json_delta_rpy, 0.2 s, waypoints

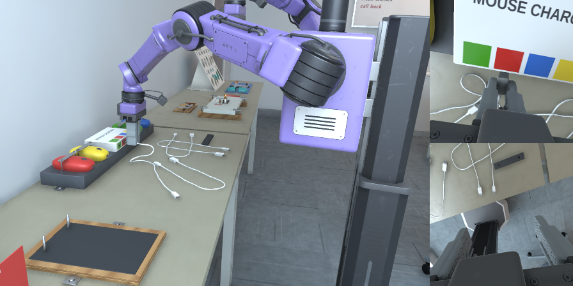R 356 -232 350, 0 0 -100, 0 -100 0, 94. L 597 -7 58, 2 0 -100, 15 -99 0, 15. Base. Camera 22 977 413, 29 -91 -30, -95 -31 4

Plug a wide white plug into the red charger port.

{"right": {"position": {"x": -0.1, "y": 0.2, "z": 0.2}}, "left": {"position": {"x": 7.3, "y": 0.6, "z": -0.7}, "grip": 0.00}}
